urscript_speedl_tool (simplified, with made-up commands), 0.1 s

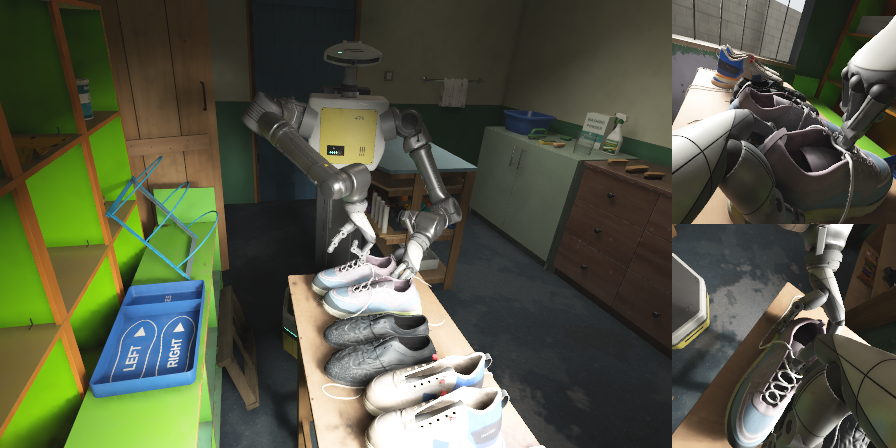R 54 556 964, -48 87 -11, 87 49 6, 58, tips 10 0 134, 16 102 135, 7 47 80, -11 43 71. L 167 629 972, -77 63 -10, -11 2 99, 66, tips 11 -6 134, 27 -88 135, 8 -89 135, -10 -91 131. Base. Camera 869, 2 43 90, 100 -5 0

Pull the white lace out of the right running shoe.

right: speedl(in_tool([-0.007, -0.027, -0.035, 0.78, 0.04, 0.02]), a=5)
right: rq_move(113)
right: set_thumb([0.000, 0.000, 0.000])
right: set_index([0.000, 0.000, 0.000])
right: set_middle([0.000, 0.000, 0.000])
right: set_ring([0.000, 0.000, 0.000])
left: speedl(in_tool([0.000, 0.000, 0.000, 0.00, 0.00, 0.00]), a=5)
left: rq_move(129)
left: set_thumb([0.000, 0.000, 0.000])
left: set_index([0.000, 0.000, 0.000])
left: set_middle([0.000, 0.000, 0.000])
left: set_ring([0.000, 0.000, 0.000])
set_base([0.000, 0.000, 0.00])
